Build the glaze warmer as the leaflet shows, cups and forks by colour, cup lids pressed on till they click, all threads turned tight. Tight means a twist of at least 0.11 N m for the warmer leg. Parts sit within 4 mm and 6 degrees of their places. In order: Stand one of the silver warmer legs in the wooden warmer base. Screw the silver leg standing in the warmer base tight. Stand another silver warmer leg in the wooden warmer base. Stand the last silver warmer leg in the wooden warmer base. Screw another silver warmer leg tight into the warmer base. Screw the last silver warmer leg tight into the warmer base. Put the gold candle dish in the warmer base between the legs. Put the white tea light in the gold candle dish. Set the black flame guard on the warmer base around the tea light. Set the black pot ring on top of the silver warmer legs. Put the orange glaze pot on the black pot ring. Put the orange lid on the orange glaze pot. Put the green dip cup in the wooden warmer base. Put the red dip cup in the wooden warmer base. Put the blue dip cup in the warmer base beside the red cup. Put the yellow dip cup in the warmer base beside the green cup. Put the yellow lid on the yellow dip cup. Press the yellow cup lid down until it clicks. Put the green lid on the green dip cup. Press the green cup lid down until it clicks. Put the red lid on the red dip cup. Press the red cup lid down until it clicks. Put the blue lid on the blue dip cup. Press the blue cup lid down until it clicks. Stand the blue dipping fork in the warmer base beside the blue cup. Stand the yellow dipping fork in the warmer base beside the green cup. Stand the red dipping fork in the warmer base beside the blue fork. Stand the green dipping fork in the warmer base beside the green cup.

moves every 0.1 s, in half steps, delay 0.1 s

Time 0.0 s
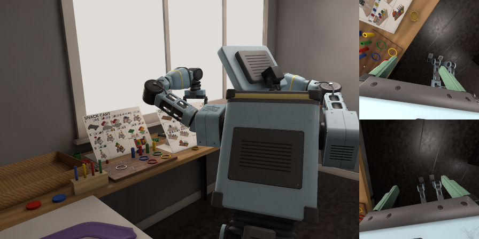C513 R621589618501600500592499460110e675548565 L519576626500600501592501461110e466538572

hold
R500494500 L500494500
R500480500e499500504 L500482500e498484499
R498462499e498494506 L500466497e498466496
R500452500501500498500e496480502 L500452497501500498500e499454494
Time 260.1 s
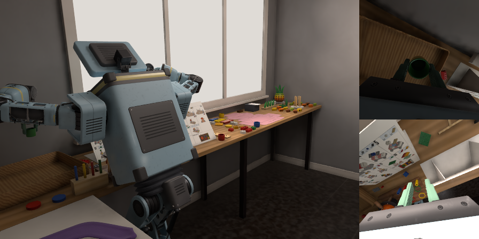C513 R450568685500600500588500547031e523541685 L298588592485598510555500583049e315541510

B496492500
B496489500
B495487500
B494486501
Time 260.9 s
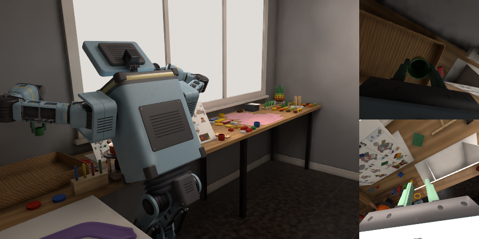C513 R461568689500600500588500548031e533541689 L308588595485598510555500583049e326541514

B490477500
B490476501
B489474501
B488473500
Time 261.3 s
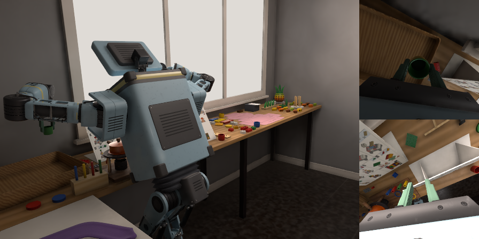C513 R471568693500600500588500548031e543541693 L319588599485598510555500584049e336541517

B488472500
B488470501
B487469501
B486468500
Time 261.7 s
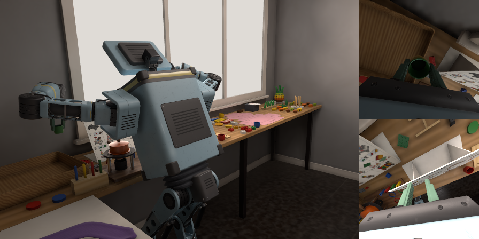C513 R483568698500600500588500548031e556541698 L331588603485598510555500584049e348541522

B486467500
B485466501
B485464501
B485463501
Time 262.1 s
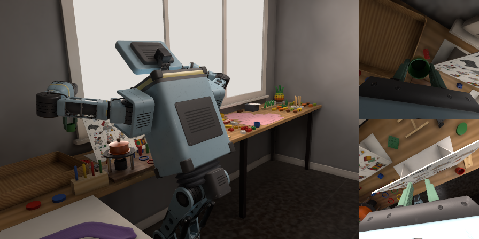C513 R498568703500600500588500548031e571541703 L346588609485598510555500584049e363541527

B484463501
B483463501
B483462500
B484461500
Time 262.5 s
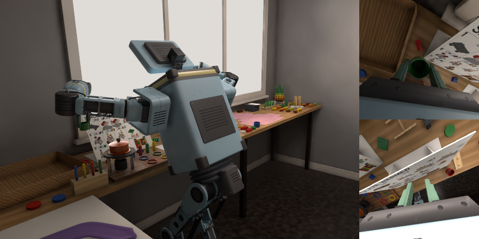C513 R515568710500600500588500548031e587541710 L363588615485598510554500584049e380541533

L501500501 B484460501
B483460501
B482460501
B482460500
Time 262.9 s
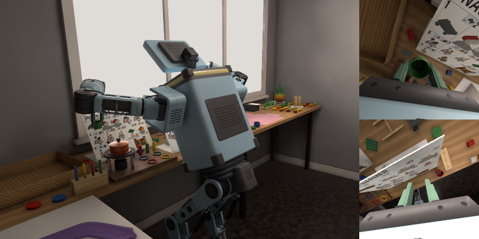C513 R532568717500600500588500548031e604541717 L380588621485598510554500584049e398541540

B483460501
B483460501
B483460501
B483459500
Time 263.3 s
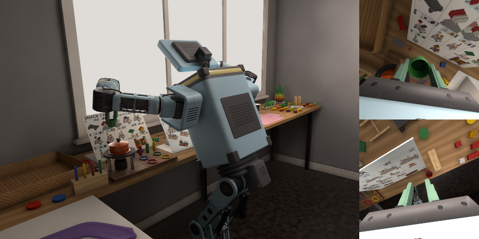C513 R550568723500600500587500549031e622541723 L399588627485598510554500584049e416541546

B483460500
B483461501
B483461501
B484461501
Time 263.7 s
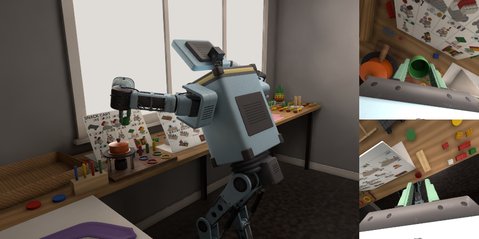C513 R568568730500600500587500549031e640541730 L417588634485598510554500584049e434541553

B484462501
B484463501
B484464500
B485465500
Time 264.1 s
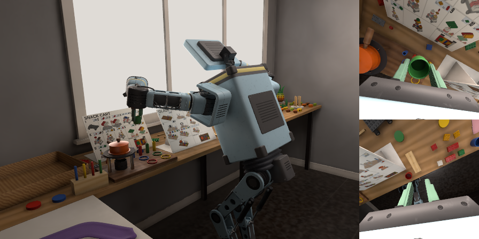C513 R584568737500600500587500549031e657541737 L434588640485598510554500584049e452541559

B485466501
B486466501
B486468500
B487469500
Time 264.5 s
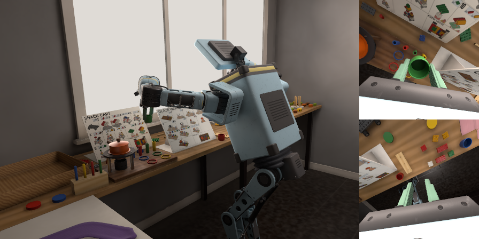C513 R600568742500600500587500549031e672541743 L449588646485598510554500584049e467541565

B487470501
B488471501
B488473500
B489474500
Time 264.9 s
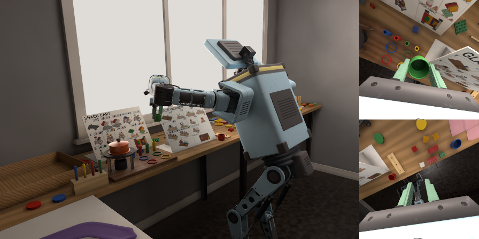C513 R613568748500600500587500549031e685541749 L462588651485598510553500585049e481541570

B490476501
B491478501
B491479500
B491480500
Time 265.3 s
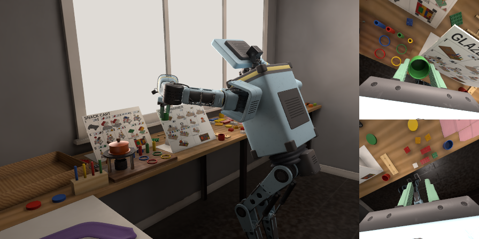C513 R624568752500600500587500549031e696541753 L473588655485598510553500585049e492541574

B492482500
B493484500
B494487500
B495488501
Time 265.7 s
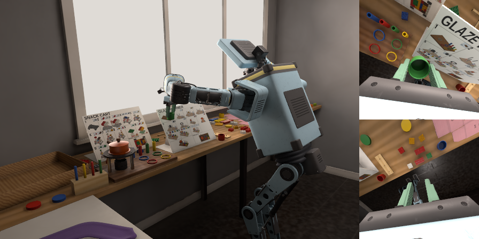C513 R632568755500600500587500549031e704541756 L482587658485598510553500585049e500541577

B496490501
B497491500
B497493500
B498495500
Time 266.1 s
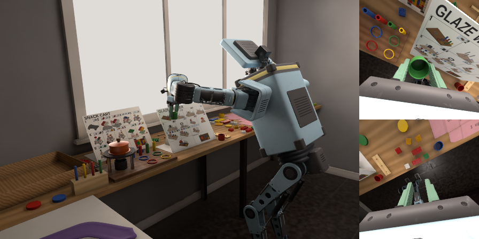C513 R636568757500600500587500549031e709541758 L486588660485598510553500585049e505541579

hold
hold
hold
hold
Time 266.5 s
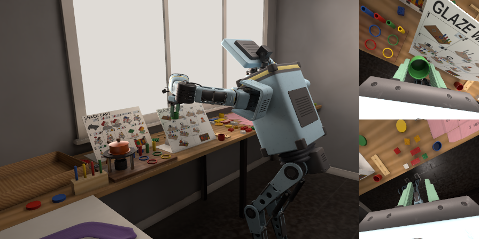C513 R638568758500600500587500549031e710541759 L487588660485598510553500585049e506541579

hold
L499502499
L489512492
L479526482500498500500
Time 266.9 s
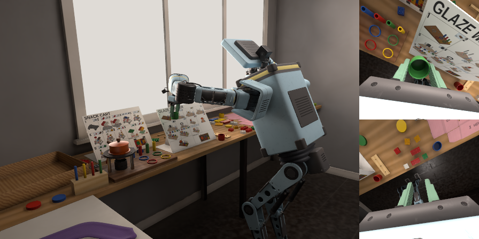C513 R638568758500600500587500549031e710541759 L487588660485598510553500585049e506541579

L464544471500496500500
L455558463500494500500
L446566458500494500500
L443568455500494500500
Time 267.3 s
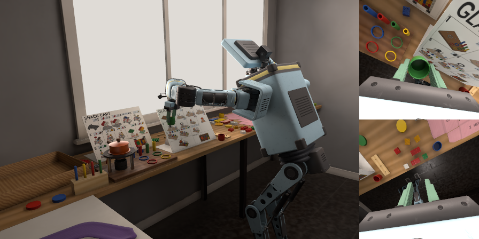C513 R638568758500600500587500550031e710541759 L480597654484598509551500586049e506546574

L445570454500494500500
L446570455500494500500e504520482
L447566456500494500500e503514489
L450560459
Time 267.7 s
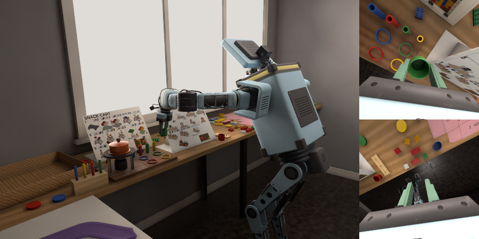C513 R638568758500600500587500550031e710541759 L468612644485598508547500588049e507551570

L462546471501496501500
L474530480
L487514490
hold
